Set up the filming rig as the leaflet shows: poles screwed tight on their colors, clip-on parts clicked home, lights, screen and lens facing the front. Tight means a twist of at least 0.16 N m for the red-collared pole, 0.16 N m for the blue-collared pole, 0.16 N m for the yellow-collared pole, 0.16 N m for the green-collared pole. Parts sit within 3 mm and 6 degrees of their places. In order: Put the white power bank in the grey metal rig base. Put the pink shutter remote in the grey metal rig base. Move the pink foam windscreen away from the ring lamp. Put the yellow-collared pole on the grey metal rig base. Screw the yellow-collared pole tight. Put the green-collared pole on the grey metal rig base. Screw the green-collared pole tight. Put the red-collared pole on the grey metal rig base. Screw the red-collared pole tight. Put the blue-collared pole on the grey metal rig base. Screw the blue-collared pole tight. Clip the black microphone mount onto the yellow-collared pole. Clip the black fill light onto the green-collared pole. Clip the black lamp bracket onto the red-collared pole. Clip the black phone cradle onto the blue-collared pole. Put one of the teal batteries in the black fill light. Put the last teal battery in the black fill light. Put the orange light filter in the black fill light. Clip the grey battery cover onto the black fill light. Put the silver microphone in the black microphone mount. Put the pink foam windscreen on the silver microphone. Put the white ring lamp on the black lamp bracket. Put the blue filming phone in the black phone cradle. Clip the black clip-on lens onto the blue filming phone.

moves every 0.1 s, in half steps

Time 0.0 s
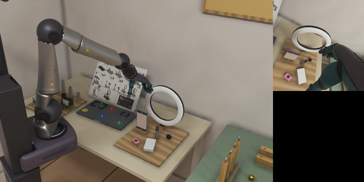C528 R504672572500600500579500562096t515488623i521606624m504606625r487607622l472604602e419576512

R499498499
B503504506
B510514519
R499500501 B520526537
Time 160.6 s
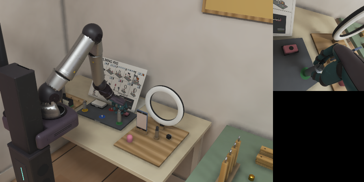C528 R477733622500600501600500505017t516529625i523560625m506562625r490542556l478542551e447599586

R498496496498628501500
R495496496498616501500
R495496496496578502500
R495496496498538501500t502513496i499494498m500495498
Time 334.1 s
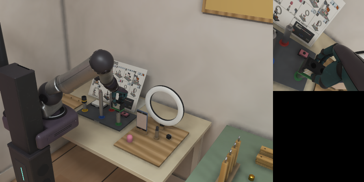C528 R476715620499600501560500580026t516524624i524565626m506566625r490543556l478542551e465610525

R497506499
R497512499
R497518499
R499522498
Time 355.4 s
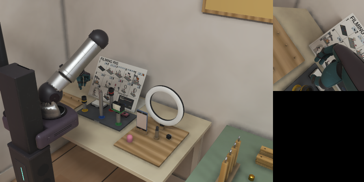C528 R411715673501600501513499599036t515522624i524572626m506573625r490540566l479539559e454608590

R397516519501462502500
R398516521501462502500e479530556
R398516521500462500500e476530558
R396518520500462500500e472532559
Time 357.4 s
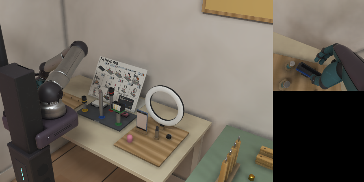C528 R337734689500600500439500579036t515522624i524572626m506573625r490540566l479539559e421636630

hold
R501498497500500500500
hold
hold
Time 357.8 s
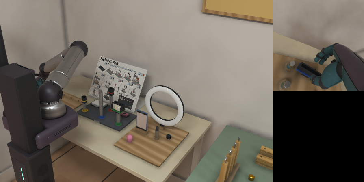C528 R337734689500600500439500579036t515522624i524572626m506573625r490540566l479539559e421636630

hold
R501512497
R501524497
R501536497
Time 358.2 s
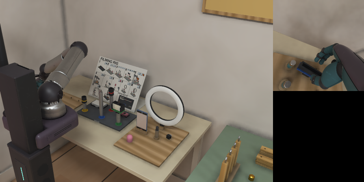C528 R337737689500600500439500579036t515522624i524572626m506573625r490540566l479539559e421637630

R501540497
R501536497
R501528497
R500516496
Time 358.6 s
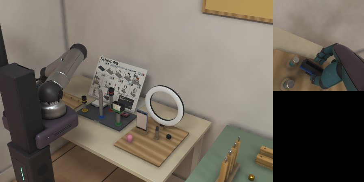C528 R337743689500600500439500579036t515522624i524572626m506573625r490540566l479539559e420641632

hold
R501500497
Rt500504501i500494500m500495500
hold
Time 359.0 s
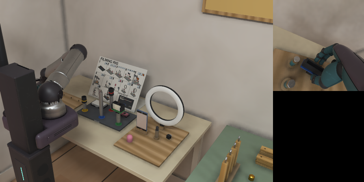C528 R337744689500600500439500579031t515523625i524569626m506570625r490540566l479539559e420641632

Rt500504500i500494500m500495500
Rt500506500i500493500m500495500
Rt500506500i500494500m500495500
Ri500493500m500495500
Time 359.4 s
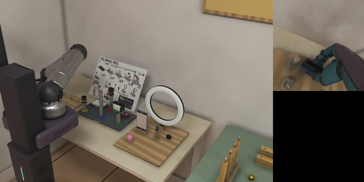C528 R337744689500600500439500579019t515529625i524562626m506564625r490540566l479539559e420641632

Rt500505500i500493500m500495500
Rt500501500i500498500m500495500
Ri499499499m500495500
Rt500509498i499493498m500497499r500500499
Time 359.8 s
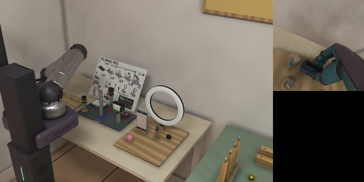C528 R337744689500600500439500579015t515529625i524559626m506559626r490540566l479539559e420641632

Rt502521493i498488496m500493496r500500497l500500498
Rt503532487i497483494m499489493
Rt504534486i496483493m499487493r500500497l501500497
R501494497t504532486m499486493r500500497
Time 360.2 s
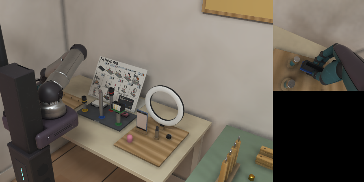C528 R337744689500600500439500579011t514532625i525557626m506559625r490540563l479539557e420641632

R501488497t505532486i495483493r500500497l501500498e504502500
R501480497r500500497l500500498
R499472498
R499468498i497481492r500500497l500500498
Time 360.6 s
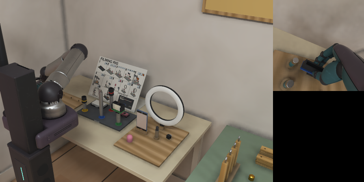C528 R337740689500600500439500579011t514533624i523558626m505559625r491540560l479539554e421640632

R501466497
R501470497r500501498l500501498
R501474497
R501482497
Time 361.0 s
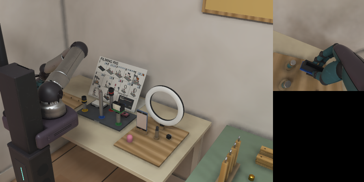C528 R337736689500600500439500579011t514532624i526557626m506560625r491540558l479540552e421637630

Rr499501499l500501499
hold
hold
R510486493500502500500t506532486r500501499l500501499
R524474485500506500500
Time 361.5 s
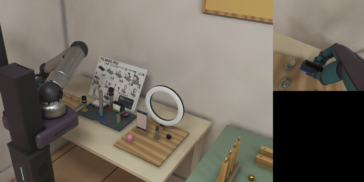C528 R338735689500600500439500579011t514532625i526557626m506560625r490541557l478542551e422636630

R544462477500510500500
R561460471500514500500
R578458464500518500500
R589456459500524500500e559446449
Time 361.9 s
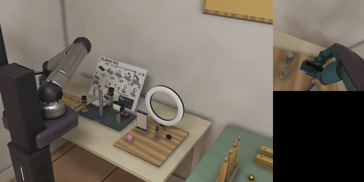C528 R347728685500600500445500584011t515532625i526557626m506560625r490542556l478542551e428628625

R596454455500528500500
R598456454500532500500
R595456453500534500500
R595458453500536500500e548448432
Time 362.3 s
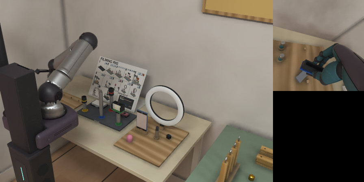C528 R364721677499600500461499592011t515532625i526557626m506560625r490542556l478542551e438618614

R593458454500536500500e545450430
R594458456498538501500e538452426
R593458457498538501500e530448424
R592458455500538500500
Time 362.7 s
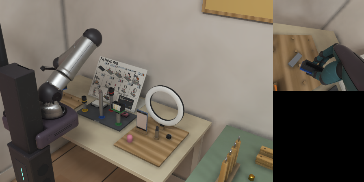C528 R380714670499600500483499598011t515532625i526557626m506560625r490542556l478542551e445609601

R590458456500538500500
R590460456500540500500
R591458458501540502500t506532486i494481491r500501500e504450417
R591458458500540500500e499452415
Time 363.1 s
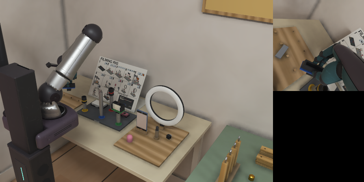C528 R395707663498600501506499600011t515532625i525557626m506559625r490542556l478542551e447599586

R593458457500538500500
R592458455500538500500
R592458455500538500500
R592458455500538500500
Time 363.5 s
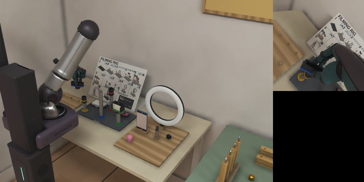C528 R411699655498600502529499596011t515532625i524557626m505559625r490543556l478542551e444591571

R594458456500536500500e465462415
R594458456500536500500e463466415
R596458455500534500500
R593460457500530500500
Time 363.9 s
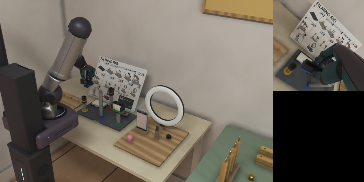C528 R428692648498600503549499587011t515532625i524557626m505559625r490543556l478542551e438585556

R586464458500526500500
R579472461500522500500
R570482466500518500500
R560494472500514500500
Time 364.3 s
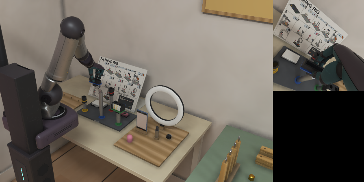C528 R442687641499600503561499579011t515532625i524557626m505559625r490543556l478542551e433582546

R544506480
R527516486500506500500
R513514491
R504508495
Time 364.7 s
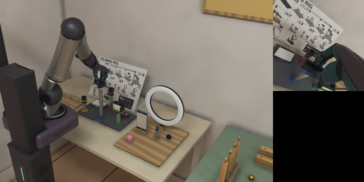C528 R448689639498600503564499577011t515532625i524557626m505559625r490543556l478542551e434583545

hold
hold
hold
R500508500502492499500
R500516500503486501500
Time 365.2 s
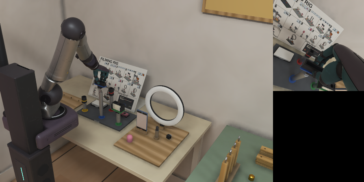C528 R448690639499600503564498577011t515532625i524557626m505559625r490543556l478542551e434583545

R500520500
R499514498
R499510498
R499508498500498500500
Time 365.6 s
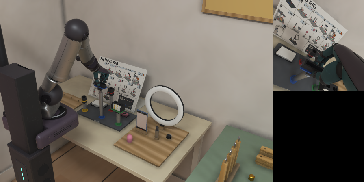C528 R448693639498600504560498580011t515532625i524557626m505559625r490543556l478542551e437584546

R499508498
R499508498
R499506498
hold
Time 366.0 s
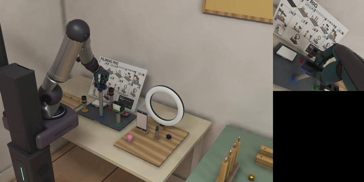C528 R448694639498600504559498581011t515532625i524557626m505559625r490543556l478542551e439585547

hold
hold
R501506497
R499512498
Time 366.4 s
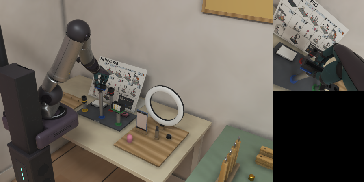C528 R448695639498600504559498581011t515532625i524557626m505559625r490543556l478542551e439585547

R499518498
R499518498
R499520498
R498522496
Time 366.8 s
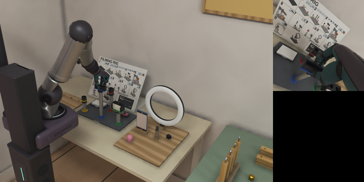C528 R448697639498600504559498581011t515532625i524557626m505559624r490543556l478542551e441586548

R499528498
R501532497t504532486i497482493
hold
hold
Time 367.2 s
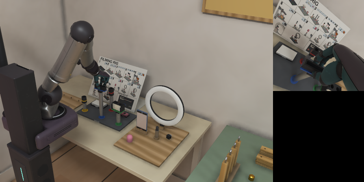C528 R448698639498600505559497581011t515531624i527556626m506557623r490543556l478542551e443587549

R498528496
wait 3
R498520496
R498514496
R498508496
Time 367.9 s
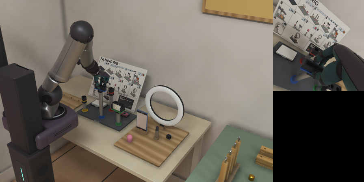C528 R448698639498600504559498581011t515531624i527556626m506557623r490543556l478542551e442587549

R498502496
R498496496500500500500
R498492496
hold
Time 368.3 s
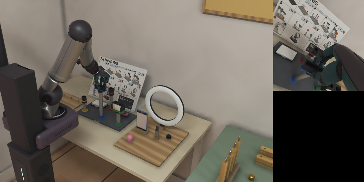C528 R448697639498600504559498580011t515531625i527556626m506558624r490543556l478542551e440586549

hold
hold
hold
R497500499
R497504499t502525491i495487495m500490496
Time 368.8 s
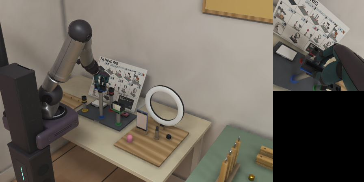C528 R448697639498600504559498580011t515531625i527556626m506558624r490543556l478542551e440586549

Rt501509498i498496499m500497499
Rt500499500i500501500m500501500
R498504496t500497500i501503500m500503500
Rt500496499i501505499m500505500
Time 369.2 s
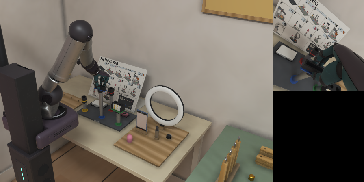C528 R448698639498600504559498581015t515529625i527558626m506560624r490543556l478542551e441586549

Rt501491499i501514499m500512500r500500503l500498503
Rt500495500i498513499m500511501r500499504l500499503
Rt500498500i498507500m500505501r500498507l501498506
Ri497500500r500499504l500499504
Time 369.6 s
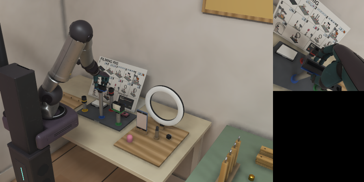C528 R448698639498600504559498581034t515523624i526571625m506571625r490541560l478540554e441586549

R499492498t500502500r499501503l500500503
R499486498t500501500r500500502l500500502
R501478497r500500502
R501472497
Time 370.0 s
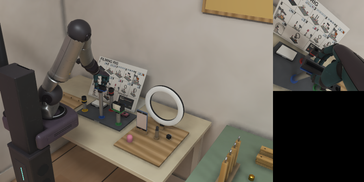C528 R448696639498600504559498580031t515524624i524569625m506570625r490541564l478540558e439585548

R499470498r500499501l501500501
R497472499r500499501
R499478498r500499501
R499482498l500499501
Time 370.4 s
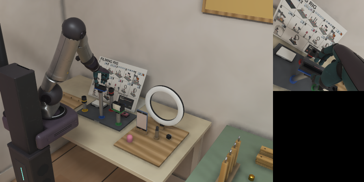C528 R448692639498600504559498581031t515524624i524569625m506570625r490540566l479540559e434583546

hold
hold
hold
R502498499
hold
